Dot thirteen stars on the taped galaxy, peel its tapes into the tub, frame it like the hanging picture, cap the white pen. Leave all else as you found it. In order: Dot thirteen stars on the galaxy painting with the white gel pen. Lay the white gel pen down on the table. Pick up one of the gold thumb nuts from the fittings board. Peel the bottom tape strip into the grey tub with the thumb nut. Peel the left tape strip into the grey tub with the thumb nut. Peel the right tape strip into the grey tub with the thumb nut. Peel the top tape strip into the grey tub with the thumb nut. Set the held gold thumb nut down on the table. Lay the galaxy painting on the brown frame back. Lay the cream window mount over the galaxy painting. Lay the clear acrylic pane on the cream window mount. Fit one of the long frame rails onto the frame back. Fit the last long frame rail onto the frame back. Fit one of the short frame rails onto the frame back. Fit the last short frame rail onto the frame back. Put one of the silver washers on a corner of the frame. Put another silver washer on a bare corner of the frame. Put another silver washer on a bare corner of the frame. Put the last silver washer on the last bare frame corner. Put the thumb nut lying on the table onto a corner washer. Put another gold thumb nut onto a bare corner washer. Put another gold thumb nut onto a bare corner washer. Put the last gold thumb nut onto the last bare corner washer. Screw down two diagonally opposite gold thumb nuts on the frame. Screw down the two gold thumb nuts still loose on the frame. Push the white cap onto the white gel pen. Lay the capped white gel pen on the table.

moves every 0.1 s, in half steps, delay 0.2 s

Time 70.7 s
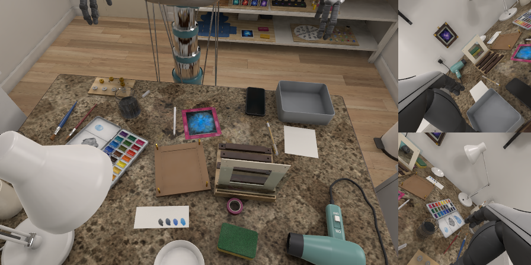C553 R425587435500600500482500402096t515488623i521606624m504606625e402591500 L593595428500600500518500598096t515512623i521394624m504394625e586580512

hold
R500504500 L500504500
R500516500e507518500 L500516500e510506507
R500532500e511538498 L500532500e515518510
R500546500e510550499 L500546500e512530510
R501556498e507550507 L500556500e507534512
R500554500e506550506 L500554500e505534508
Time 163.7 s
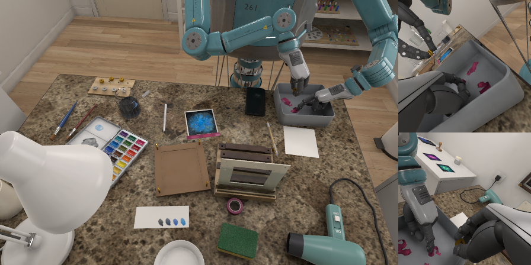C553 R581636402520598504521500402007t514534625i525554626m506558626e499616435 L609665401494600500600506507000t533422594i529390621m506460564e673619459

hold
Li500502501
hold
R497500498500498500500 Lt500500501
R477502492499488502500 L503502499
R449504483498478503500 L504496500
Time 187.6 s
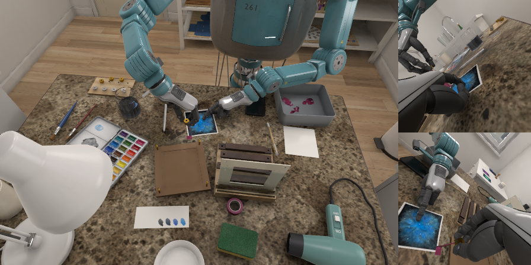C553 R489642372500600500595500469007t515535625i526555627m507558627e449597445 L520669395471595489588531535000t532422594i529390621m506460564e620636438

R483482496
R481478497
R482478498
R482480498e493484500
R483480496e494482498
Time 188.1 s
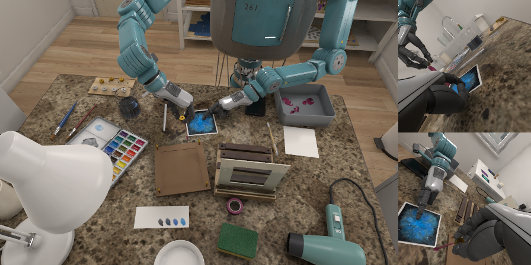C553 R486637371500600500595500469007t516535625i526556627m507558627e449595444 L520669395471595489588531535000t532422594i529390621m506460564e620636438

R486482496 Li500504501
R489488498
hold
hold
hold
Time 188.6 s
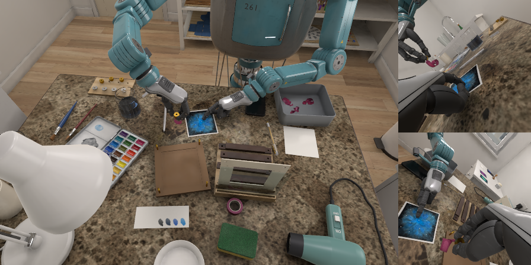C553 R482633370500600500595500469007t516535625i526556627m507558627e447591444 L520669395471595489588531535000t532422594i529390621m506460564e620636438

hold
hold
hold
hold
Li500505502
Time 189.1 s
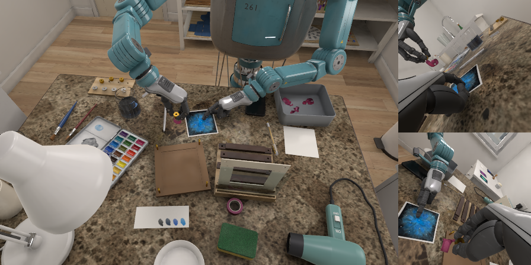C553 R482633370500600500595500469007t516535625i526556627m507558627e447591444 L520669395472595489588531535000t532422594i529390621m506460564e620636438

hold
L503500499
Rt501516495 L504492500i500504502
L506476502
R506498502 L506456502
R525496509500506500500 L508434503i500498499
R552494519500514500500 L512420503i500496498
R581490529500524500500 L526416505500504496500
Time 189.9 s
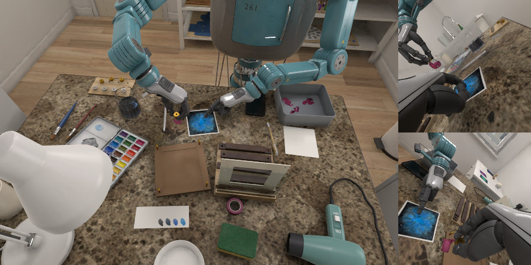C553 R483633371500600500595500468007t516535625i526555627m507558627e447592445 L521663395472595489589530535000t532422594i529394623m506460564e621635437

R604488539500528500500m499491496 L544424505503510492500
R613486542500530500500t502518494i496490496m499490496 L576438504503516488500
R616486542501532498500t502520493i496489495m499489495 L602450504504522483500
R619486541499532497500 L613456506505524482500
R617488540500532496500 L613458506505524482500
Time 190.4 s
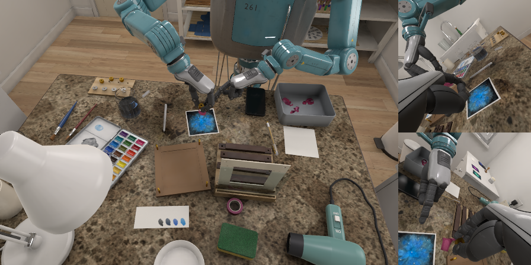C553 R504630379499600500587501450007t516535625i525555627m506558627e445594448 L531645397477597491592525530000t532422594i529390621m506460564e628630430

R614492541503534495500i497489496 L614462507505524482500
R615494539503534495500 L617470507505520484500
R616496537503534492500e572522451 L619480508505514489500
R615500536504536491500e585524453 L619490508503510492500
R611502534505536492500e594526458 L618502510
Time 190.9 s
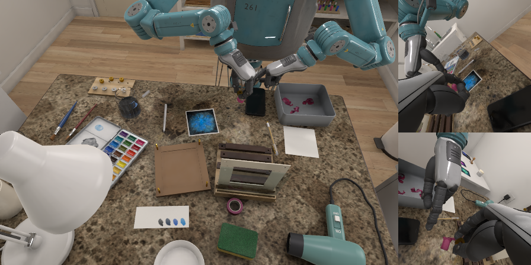C553 R535628390502600501568500427007t516535625i525556626m506558627e456599440 L562634399491600498599509511000t532422594i529390621m506460564e651618425

R610504533505534492500 L616508508
R608508532505534489500 L616510508
R606510531505534489500 L613510509
R606510531505534489500 L613510509
R604516531505534489500e605506489 L611510510
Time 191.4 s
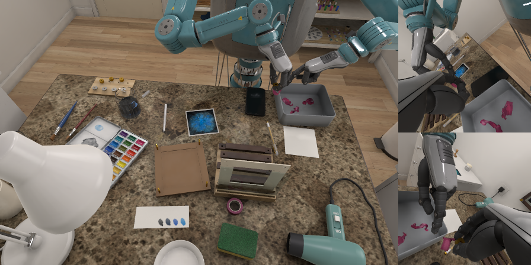C553 R568629400512599503539499408007t515535625i525555626m506558627e487607430 L596635402494600499600506506000t532422594i529390621m506460564e682599444

R586534525504528491500e575486487 L587508509
R563552517503520492500e550496499 L559504505
R533564507500512496500 L531502501
R512572503499504497500 L513502499
R500574500t501518494i497490497m500491496
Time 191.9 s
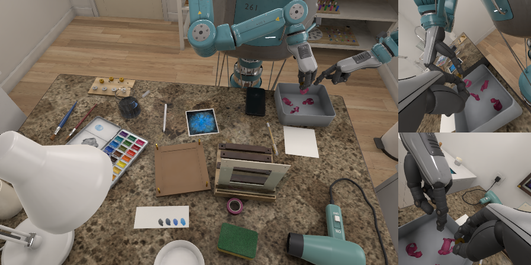C553 R590638407520598503515500401007t516535625i525555626m506558627e506609430 L618636405495600499600506506000t532422594i529390621m506460564e692565452

R494572501t500515495i497491497m500492496
R487556501
R484536502
R481522500
R482518502
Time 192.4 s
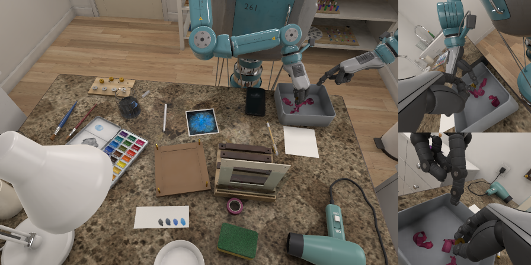C553 R589655407520598503514500401007t514534625i525555626m507558627e502616435 L619637405494600499600506506000t532422594i529390621m506460564e691565452

R483514501e484500499
R488510500
R494504498
R497502501
hold
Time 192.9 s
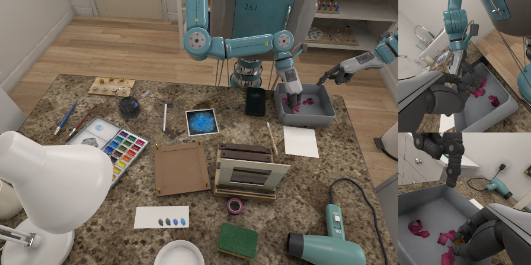C553 R585659407521598503514500401007t514534625i525555626m507558627e498617435 L619637405494600499600506506000t532422594i529390621m506460564e691565452

hold
L489514502
L478532505e499620521
L468556505
L461570506
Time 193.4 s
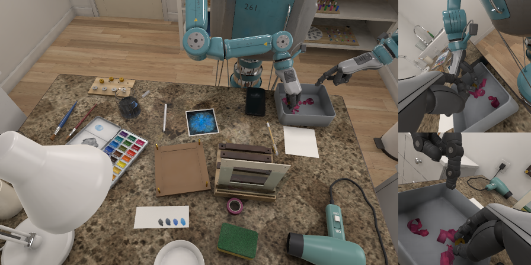C553 R585659407521598503514500401007t514534625i525555626m507558627e498617435 L617640405494600499600506506000t532422594i529390621m506460564e692576454

L469574504
L483570501
L493564500
L496556500
L498540499
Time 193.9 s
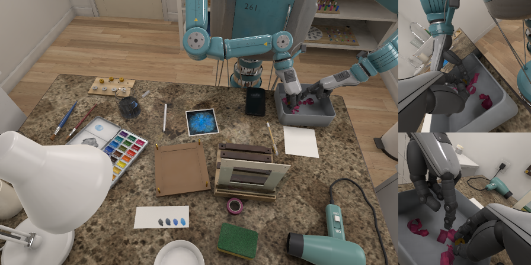C553 R585659407521598503514500401007t514534625i525555626m507558627e498617435 L610657406494600500600506506000t532422594i529390621m506460564e686597455

L500526500
L500516500
L500512500
R500496500
R498492499 Li499501501
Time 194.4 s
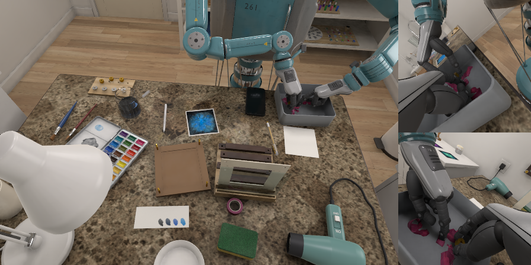C553 R585659407521598503514500401007t514534625i525555626m507558627e498617435 L610665406494600499600506506000t532422594i529389621m506460564e684603456

R497484498 L502506501i499502501
R496480500 Lt500500501
R496480500
R496478500 Lt501500501i499503502
R494470498
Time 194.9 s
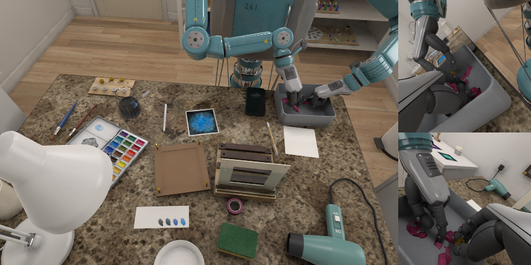C553 R584655407521598503514500401007t514534625i525555626m507558627e497616434 L610665406493600499600507506000t532422595i529389621m506460564e684603456

R492462497 Li499504502
R489456498 Li499503501
R489454498 Lt500500499
R491454499e498478482
R491454499 Li499504501
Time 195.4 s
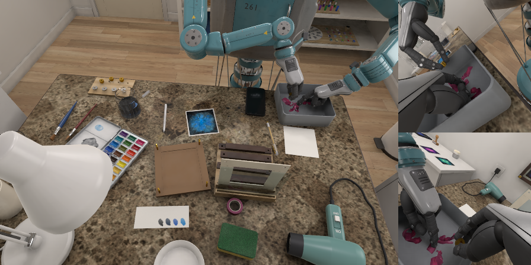C553 R582645407521598503514500401007t514534625i525555626m507558627e496613432 L610665406493600499600507506000t533422595i529388621m506460564e684603456

R489454498 Lt499500500i499505502
R491454499
R494464498 Li499506502
R497474498
R498486499 L503506499
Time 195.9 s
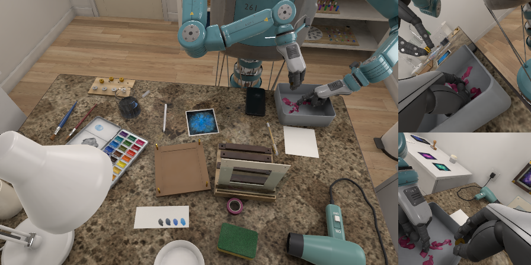C553 R580633407521598502514500401007t514534625i525555626m507558627e496608428 L609665406493600499600507506000t532422594i529389621m506460564e684603456

Li499506502
hold
Li499507502
R496500500
R473502501501494503500 Li499507503
R446504503498488506500 Li499507503
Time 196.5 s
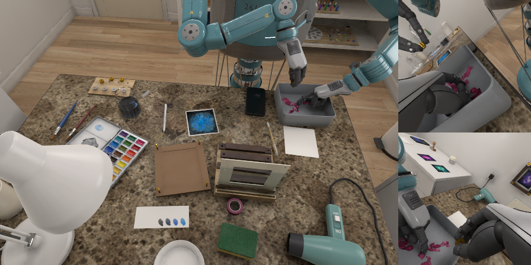C553 R579631407521598503514500401007t514534625i525555626m507558627e496607428 L609665406493600499600507506000t532422594i529389621m506460564e684604456

R410506506496480509500e403486513
R385508509497472512500e374478525
R374508511496470514500t502516495m499490496e360476543 L504502500
R373510513497470512500t503518494i497490496e364470559 L504500500
R374510514497470512500t503520493m499489495e368464574 L504494500
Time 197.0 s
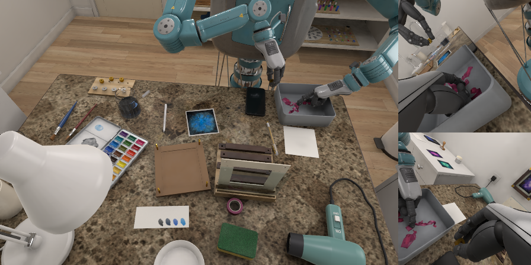C553 R558633408513599503531499405007t514534625i525555626m507558627e477605431 L609665406493600499600507506000t532422594i529390621m506460564e684604456

R373512516497472512500i497489496e375458590 L503488499
R372514517496474509500e384452606 L503478499
R372516522497476508500 L503468499i501497499
R374520525498478506500 L503458499i501495498
R377522528500478504500 L503450499i501495498
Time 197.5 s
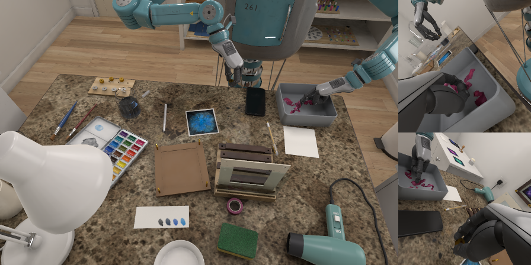C553 R521636412502600500556499417006t514535625i525555626m506558627e437592458 L610660406494600499600506507000t532422594i528395623m506460564e685600455

R376522529501480503500 L503448499
R379524532501480503500 L502448501
R381526533501482503500 L502448501
R381526533499482502500 L504448500
R381530533500482500500 L504448500
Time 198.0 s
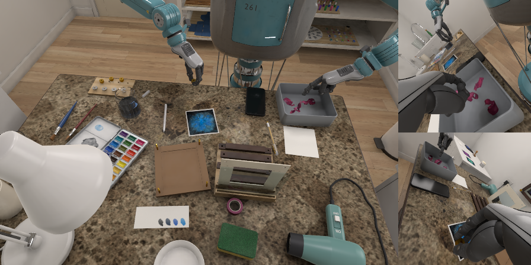C553 R492642419500600500569500428006t514535625i525555626m506558627e426580484 L611648406494600499600506506000t532422594i529391621m506460564e688593454

R388538533500484500500 L503450499
R419554526500488500500 L502460501
R452566514501492503500 L502472501
R480566506501494503500 L500486500
R494556501t502518494i497490496
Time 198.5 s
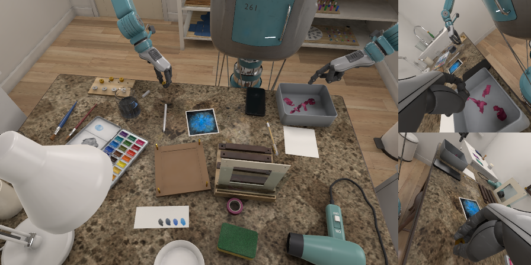C553 R465652427500600500577500437006t514535625i525555626m506558627e425571500 L612635406495600499600505506000t532422594i529391621m506460564e690583453

R500536500t501515495i497492497m500491496
R500518500500500500500
R500506500
hold
hold
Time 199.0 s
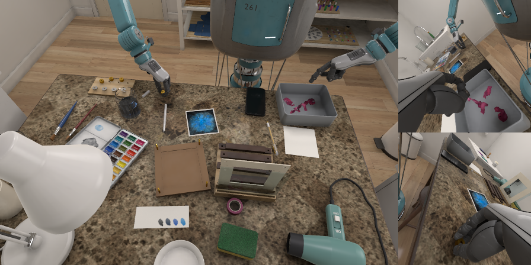C553 R463663427500600500579500438007t514534625i525555626m506558627e425576496 L611634406494600499600506506000t532422594i529391621m506460564e691582453

Rt501508498i499496499m500496498
Rt501500500i500499500m500499500
Rt500499500i500501500m500501500
Rt500499500i500502500m500502500
Rt500499500i499503500m500503500
Rt500498500i499503500m500503500
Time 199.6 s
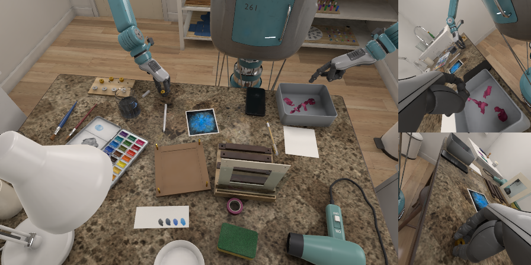C553 R463663427500600500579500438010t514532625i525556627m506558627e425576496 L612634406494600499600506506000t532422594i529391621m506460564e691582453

Rt500493499i501512499m500508499
Rt501493499i500514499m500510499
Rt501497499i499508499m500506499
Ri499501500m500501500
Rm500498500
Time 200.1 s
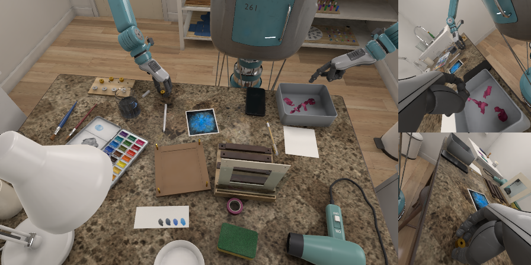C553 R463663427500600500579500438028t514526625i525569626m506568626e425576496 L611634406494600499600506506000t532422594i529391621m506460564e691582453

Ri500498500
hold
hold
R500486500
R500464500
R500446500
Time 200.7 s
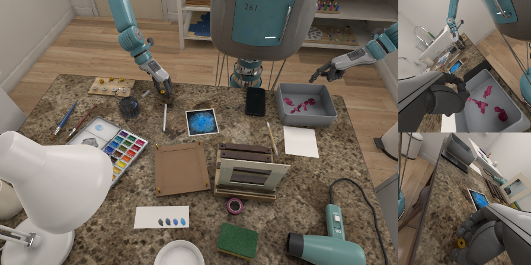C553 R463662427500600500579500438026t515526624i524567626m506567625e425575497 L611634406494600499600506506000t532422594i529391621m506460564e691582453

R500442500
R500456500
R500480500
R500494500
hold
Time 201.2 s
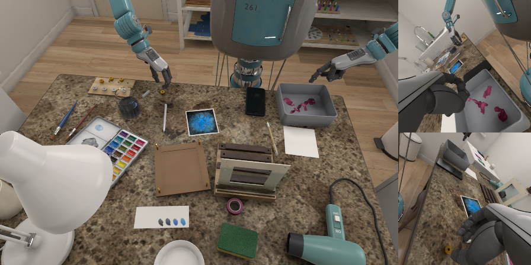C553 R463651427500600500579500438026t515526624i524567626m506567625e425571501 L612634406494600499600506506000t532422594i529391621m506460564e691582453

hold
Lt500502502
Lt499515516i498501501m500502512
Lt494545531i495502502m499490540
Lt488571528i493503503m499459557
Lt486572513m498435546
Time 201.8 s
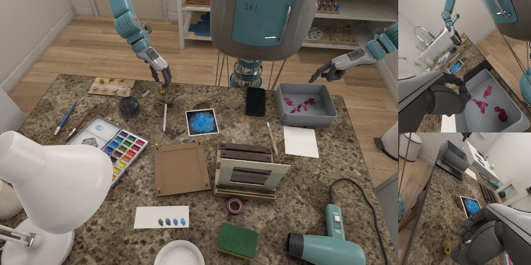C553 R463650427500600500579500438026t515526624i524567626m506567625e425571501 L611634406494600499600506506000t531437611i527391622m506462580e691582453

Lt488550499m499444520
Lt493525495
Lt497510497m500489499
Lt499504499
hold
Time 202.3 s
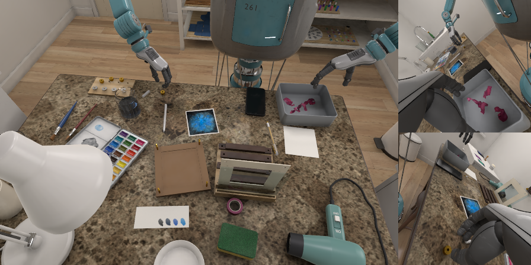C553 R463650427500600500579500438026t515526624i524567626m506567625e425571501 L611634406494600499600506506096t516511623i521396625m504396625e691582453

hold
Rt500498501i500504501m500501500
Rt500487502i500515502m500510501
Rt500474501i498525501m499523502
Rt500467498i497531498m498533500
Rt501474497m498527499
Ri499513497m499517498
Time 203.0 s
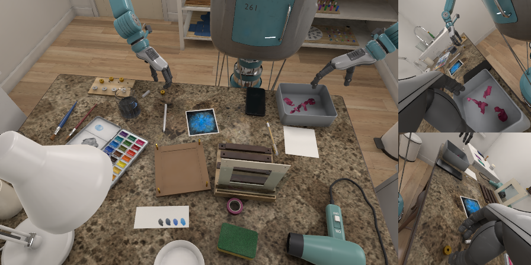C553 R463650427500600500579500438061t515509626i523587628m506583627e425571501 L611634406494600499600506506096t515512623i521396625m504394625e691582453

hold
Rm500503499
Rt500499500
hold
hold
hold
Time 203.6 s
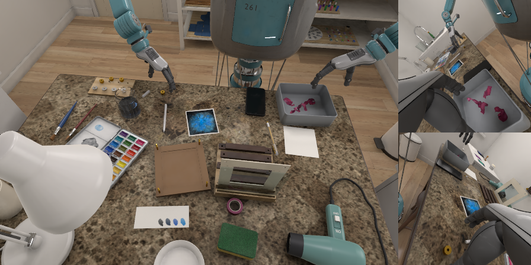C553 R463650427500600500579500438096t515488623i521605624m504606625e425571501 L611634406494600499600506506096t515512623i521396625m504394625e691582453

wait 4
R515498503487510494500t500507501i500491501m500494500 L476502496500492500500t500490502i500506501m500505500
R529494507478520490500t500513501i500485501m500488500 L453504491501486498500t500484502i500511501m500511500
R526494507480520490500t500513501i500486500m500488500 L453504491500488500500t500485501i500510500m500512500
R517496504485514493500t500511501i500488500m500488500 L470502495500492500500t500489500i500506499m500512500
R513498501489508495500i500488500m500488500 L479502496500494500500t500491499i500507499m500512500
